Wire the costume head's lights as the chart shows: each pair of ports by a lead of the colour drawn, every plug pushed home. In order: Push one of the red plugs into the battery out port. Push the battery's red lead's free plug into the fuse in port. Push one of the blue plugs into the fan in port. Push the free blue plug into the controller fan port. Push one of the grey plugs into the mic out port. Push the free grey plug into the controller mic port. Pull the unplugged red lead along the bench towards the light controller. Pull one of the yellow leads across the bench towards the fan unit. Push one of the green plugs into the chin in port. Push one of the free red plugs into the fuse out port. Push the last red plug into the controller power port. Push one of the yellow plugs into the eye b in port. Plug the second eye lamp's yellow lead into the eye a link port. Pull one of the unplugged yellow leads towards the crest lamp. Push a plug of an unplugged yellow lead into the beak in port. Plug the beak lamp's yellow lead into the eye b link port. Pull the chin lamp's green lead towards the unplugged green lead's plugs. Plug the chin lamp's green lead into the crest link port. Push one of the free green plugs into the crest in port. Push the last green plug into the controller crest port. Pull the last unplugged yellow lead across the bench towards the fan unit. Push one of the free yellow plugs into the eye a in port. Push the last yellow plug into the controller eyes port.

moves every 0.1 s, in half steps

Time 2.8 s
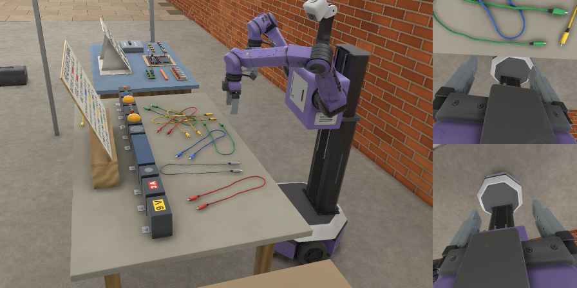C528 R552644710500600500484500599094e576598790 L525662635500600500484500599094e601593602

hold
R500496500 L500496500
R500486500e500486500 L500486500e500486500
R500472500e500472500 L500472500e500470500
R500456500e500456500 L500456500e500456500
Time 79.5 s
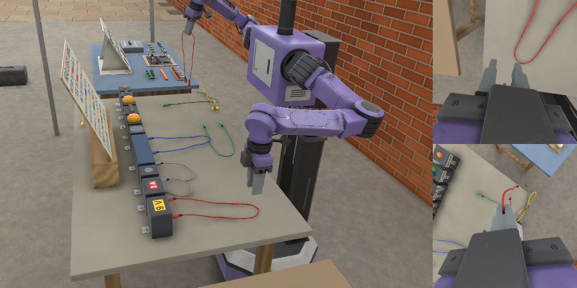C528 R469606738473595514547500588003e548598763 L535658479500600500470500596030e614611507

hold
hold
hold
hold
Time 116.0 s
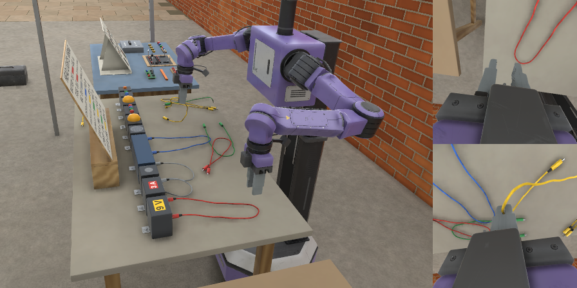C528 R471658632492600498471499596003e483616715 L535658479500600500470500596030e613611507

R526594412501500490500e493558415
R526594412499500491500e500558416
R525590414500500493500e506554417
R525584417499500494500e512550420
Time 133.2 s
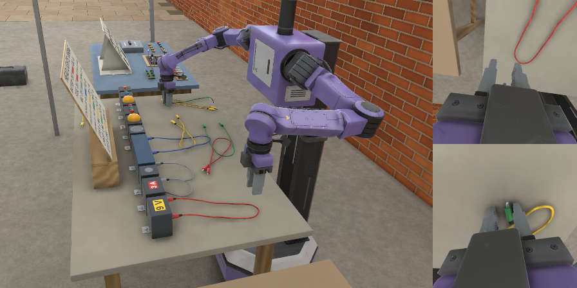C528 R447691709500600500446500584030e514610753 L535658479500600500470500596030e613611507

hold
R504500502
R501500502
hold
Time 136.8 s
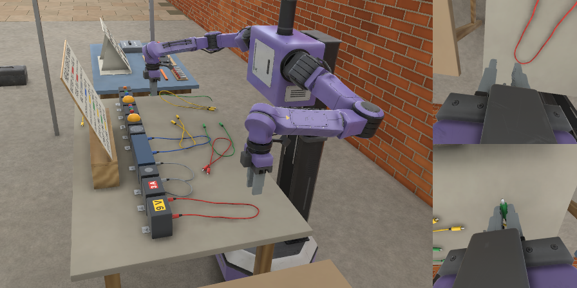C528 R431675702501600499461501592011e501615741 L535658479500600500470500596030e613611507

R420538464499516503500
R443542476500508504500e463526443
R464540487e478526460
R480526494501502502500
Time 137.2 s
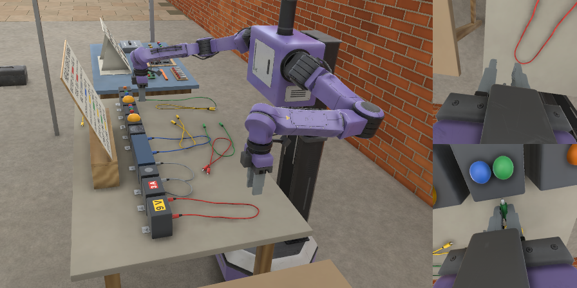C528 R417682695500600499470500595011e493620730 L535658479500600500470500596030e613611507

hold
hold
hold
R501502502
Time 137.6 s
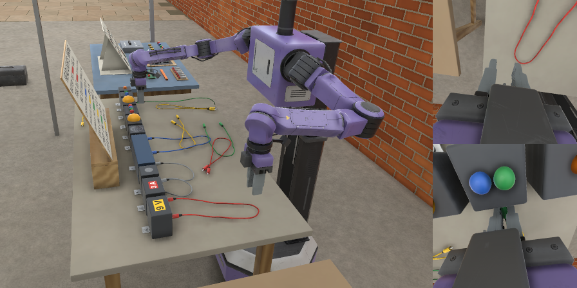C528 R416683695500600500470500596011e492621729 L535658479500600500470500596030e613611507

hold
hold
R500500500
hold
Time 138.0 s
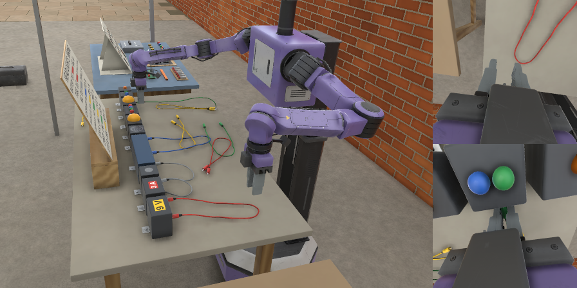C528 R416684695500600500470500596011e492621729 L535658479500600500470500596030e613611507

hold
hold
hold
hold
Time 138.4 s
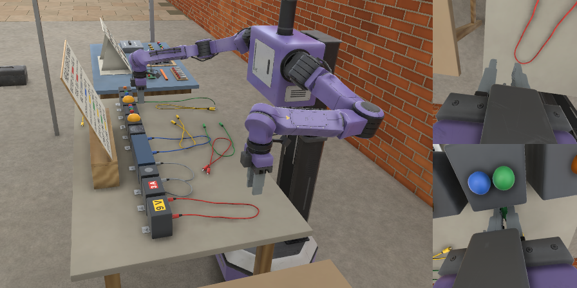C528 R416684695500600500470500596011e492621729 L535658479500600500470500596030e613611507

hold
hold
hold
hold
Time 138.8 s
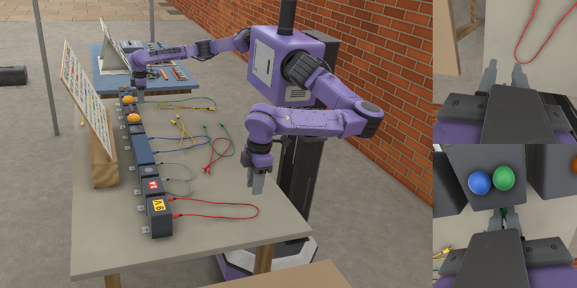C528 R416684695500600500470500596011e492621729 L535658479500600500470500596030e613611507

hold
hold
hold
R495502499
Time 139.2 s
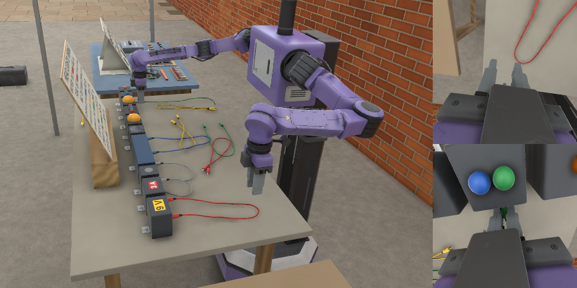C528 R416684695500600500470500596011e492621729 L535658479500600500470500596030e613611507

R489502497
R484502496
R484500496
R482500494
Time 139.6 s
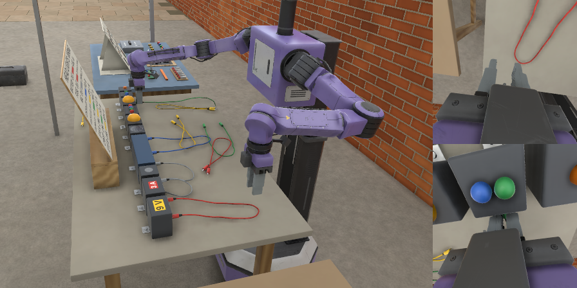C528 R414684695500600500470500595011e491621726 L535658479500600500470500596030e613611507

R482498494
R481500495
R480500494
R481500495
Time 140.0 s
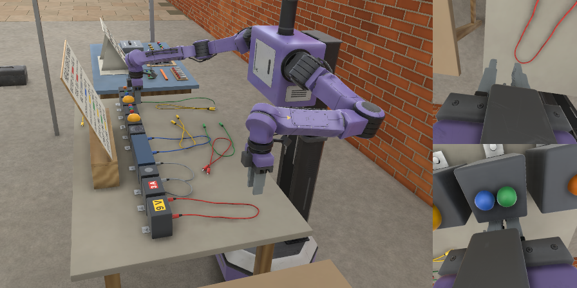C528 R412684694501600500470500595011e489621723 L535658479500600500470500596030e613611507

hold
hold
hold
hold
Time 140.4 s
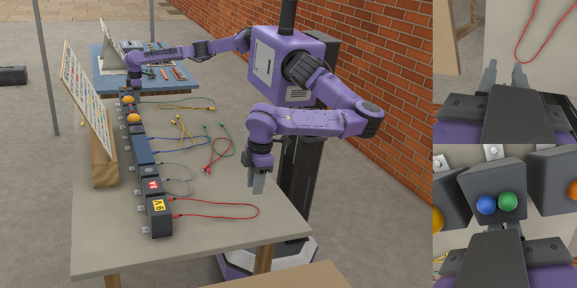C528 R411684694501600500470500595011e488621722 L535658479500600500470500596030e613611507

hold
hold
hold
hold
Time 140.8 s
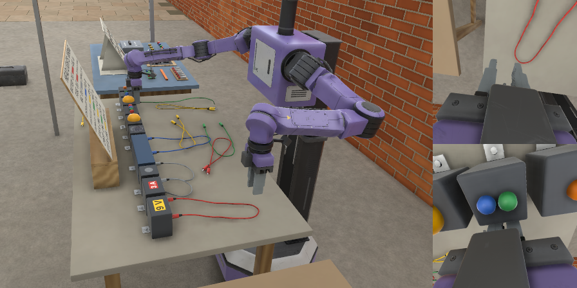C528 R411684694501600500470500595011e488621722 L535658479500600500470500596030e613611507

hold
hold
hold
hold
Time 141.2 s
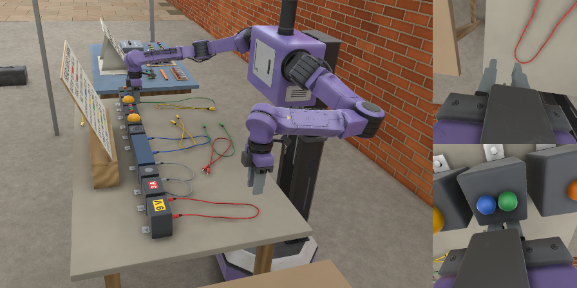C528 R411684694501600500470500595011e488621722 L535658479500600500470500596030e613611507

hold
hold
hold
hold
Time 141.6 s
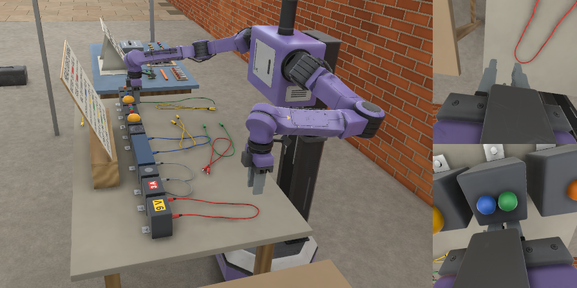C528 R411684694501600500470500595011e488621722 L535658479500600500470500596030e613611507

hold
hold
hold
hold
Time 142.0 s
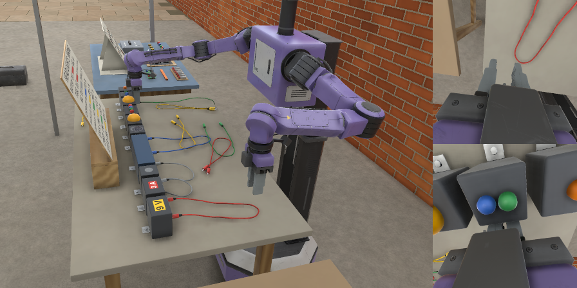C528 R411684694501600500470500595011e488621722 L535658479500600500470500596030e613611507

hold
hold
hold
hold
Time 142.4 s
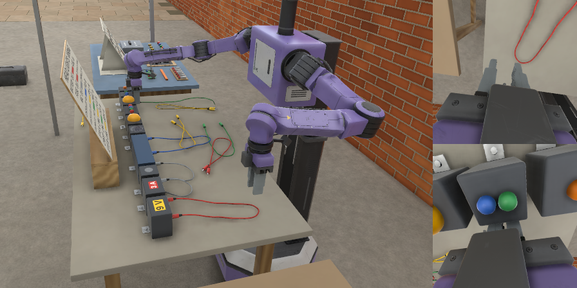C528 R411684694501600500470500595011e488621722 L535658479500600500470500596030e613611507

hold
hold
hold
hold
